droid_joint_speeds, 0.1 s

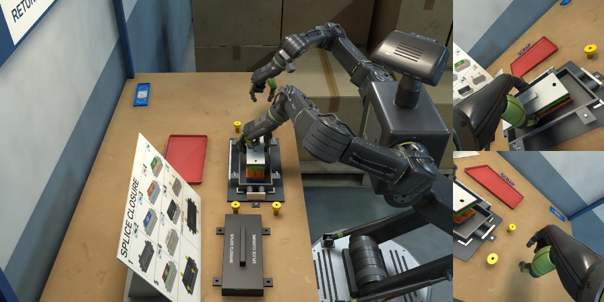R joints 114 69 -90 125 79 -83 56, 429 -264 108, 0 0 -100, 100 1 0, 23, tips 15 20 124, 15 73 126, 6 43 74, -10 40 66, -22 39 59. L joints 124 17 -107 109 81 -74 94, 458 -4 84, 0 0 -100, -100 0 0, 50, tips 15 -14 124, 24 -79 126, 6 -79 125, -10 -42 56, -22 -41 52. Torso joints 240. Base. Camera 490 1133 996, 4 -78 -63, -100 -3 -2

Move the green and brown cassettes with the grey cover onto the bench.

[0.00, 0.00, 0.00, 0.00, 0.00, 0.00, 0.00, 0.76, 0.000, 0.000, 0.000, 0.000, 0.000, 0.000, 0.000, 0.000, 0.000, 0.000, 0.000, 0.000, 0.000, 0.000, 0.000, 0.00, 0.00, 0.00, 0.00, 0.00, 0.00, 0.00, 0.63, 0.000, 0.000, 0.000, 0.000, 0.000, 0.000, 0.000, 0.000, 0.000, 0.000, 0.000, 0.000, 0.000, 0.000, 0.000, 0.000, 0.000, 0.000, 0.00]
